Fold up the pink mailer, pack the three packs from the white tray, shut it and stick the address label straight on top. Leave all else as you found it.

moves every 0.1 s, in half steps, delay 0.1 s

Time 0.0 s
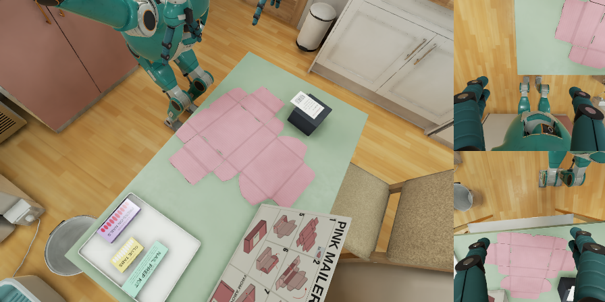C564 R476621394499600500557501582126t500425646i512574647m488574647e403578385 L548622452501600501443501418126t500575645i512426647m488426647e569580521

hold
B500499500
B500496500
B501492501
B502489501
B502485501
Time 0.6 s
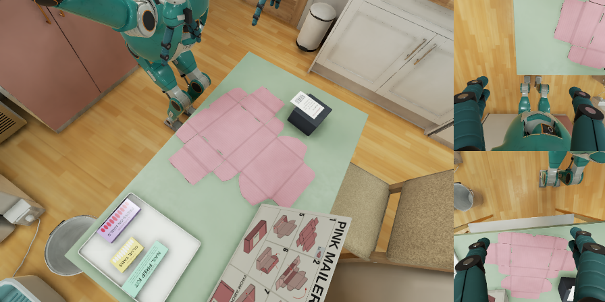C564 R475621392499600500557501582126t500425646i512574647m488574647e403578384 L547622451500600500443501418126t500575645i512426647m488426647e568580520

B502481502
B502478502
B503475502
B503473502
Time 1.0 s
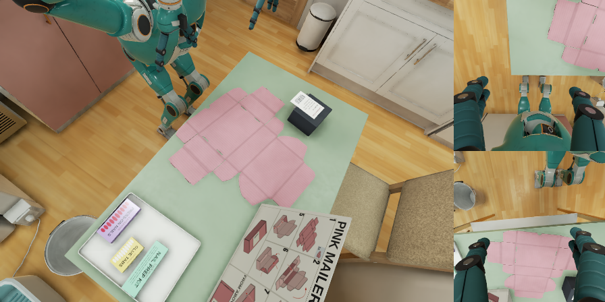C564 R472621386499600500557501582126t500425646i512574647m488574647e400578377 L544622444500600501443501418126t500575645i512426647m488426647e564580514

B504470503
B504467503
B504465503
B504464503
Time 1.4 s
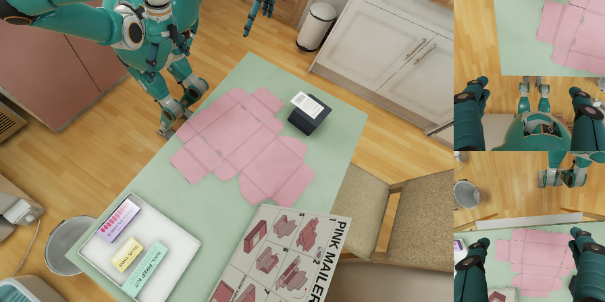C564 R467621374499600500556501583126t500425646i512574647m488574647e394578365 L538622434500600500444501417126t500575645i512426647m488426647e558580503

B505463503
B505462503
B504462503
B504462504
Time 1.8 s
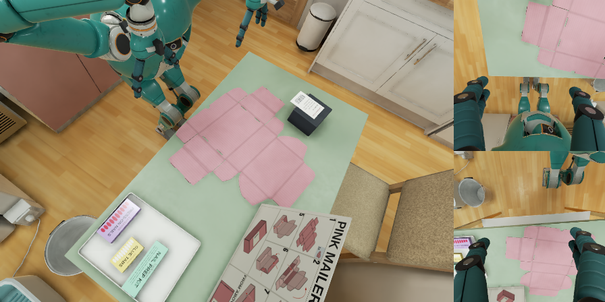C564 R460621360499600500555501583126t500425646i512574647m488574647e388578350 L531622420500600501445501417126t500575645i512426647m488426647e550580490

B505462504
B505462503
B504463503
B504465503
